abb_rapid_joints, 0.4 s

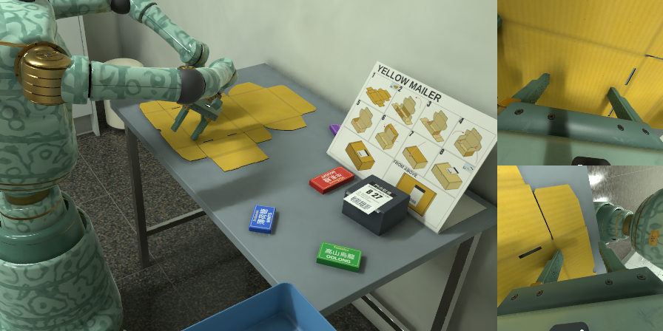R joints 91 11 -102 62 158 -123 0, 459 -82 39, -62 -3 -79, -79 -2 62, 67. L joints 102 10 -117 74 120 -76 86, 550 51 15, 0 0 -100, -4 100 0, 110. Torso joints 253. Base. Camera -31 -1387 864, 40 73 -56, 89 -46 3
T_ROB_R: MoveAbsJ [90.7,11.3,-101.8,61.6,157.8,-122.6,0.2], vmax, fine, tool0;
T_ROB_R: g_MoveTo 66.7;
T_ROB_L: MoveAbsJ [102.2,9.6,-117.1,73.7,120.3,-76.1,85.7], vmax, fine, tool0;
T_ROB_L: g_MoveTo 109.7;
Set_torso [253.4];
Set_base [0.0,0.0,0.0];

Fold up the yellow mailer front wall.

T_ROB_R: MoveAbsJ [91.9,23.1,-98.5,92.3,125.4,-100.9,7.7], vmax, fine, tool0;
T_ROB_R: g_MoveTo 67.8;
T_ROB_L: MoveAbsJ [101.5,8.6,-117.6,72.5,120.4,-76.7,85.2], vmax, fine, tool0;
T_ROB_L: g_MoveTo 110.0;
Set_base [0.1,0.0,0.0];
